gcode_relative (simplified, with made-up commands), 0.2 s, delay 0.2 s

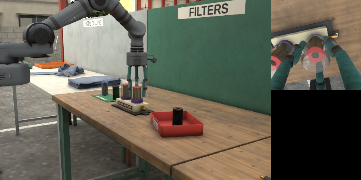R 640 -99 91, 0 0 -100, 50 -86 0, 58. Camera -85 -1258 357, 52 84 -18, 85 -53 0

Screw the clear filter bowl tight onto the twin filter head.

G91 G1 X-0.2 Y0.0 Z0.1 A0.0 B-0.3 C-7.4 S46.4
